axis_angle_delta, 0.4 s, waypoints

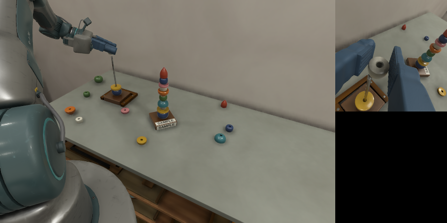R 650 327 1052, 51 -76 -40, -83 -55 0, 26. Base. Camera -17 -240 1352, 73 32 -60, 42 -90 4

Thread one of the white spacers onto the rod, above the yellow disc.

position: 0.5 0.7 -0.3; rotation: -0.29 -0.64 0.71 0.6; gripper: 0.0
